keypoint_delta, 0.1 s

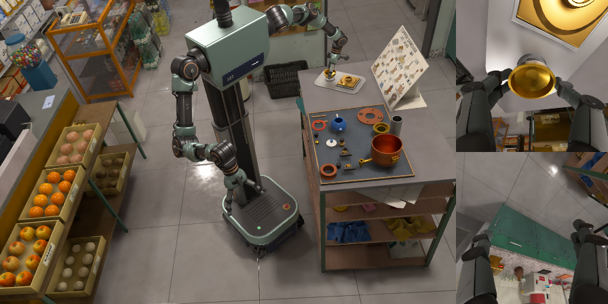R -151 1126 837, 17 96 -24, 81 0 59, 126, tips 0 -75 146, 12 74 147, -12 74 147. L 379 1354 1903, -20 98 6, -29 0 -96, 63, tips 0 41 145, 12 -38 147, -12 -39 147. Base. Camera 2268, -14 70 70, 98 19 0

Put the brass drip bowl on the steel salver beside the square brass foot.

R500500500i500500500m500500500 L500506500504500515495500486t500491499i500509499m500508499 B500500500
